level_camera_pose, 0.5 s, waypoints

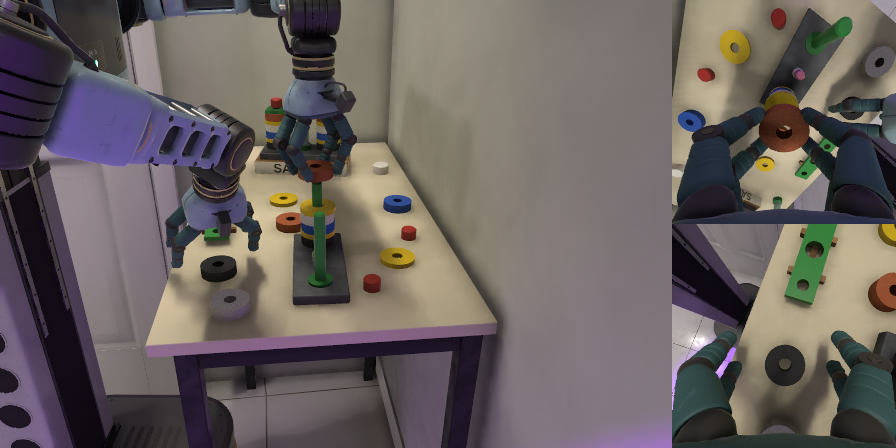R -187 377 706, -21 87 45, 90 -1 43, 99, tips 19 -58 131, 19 57 132, -19 58 131, -19 -58 131. L -31 273 758, 0 100 0, -83 0 -56, 35, tips 19 24 131, 19 -27 131, -19 -24 131, -19 27 131. Base. Camera 424, 0 44 90, 100 0 0
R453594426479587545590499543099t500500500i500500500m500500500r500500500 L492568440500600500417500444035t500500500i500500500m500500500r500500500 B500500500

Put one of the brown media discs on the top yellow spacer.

R453594426479587545590500543099 L493575440500600500417500444020t500493498i500513497m500512496r500488497
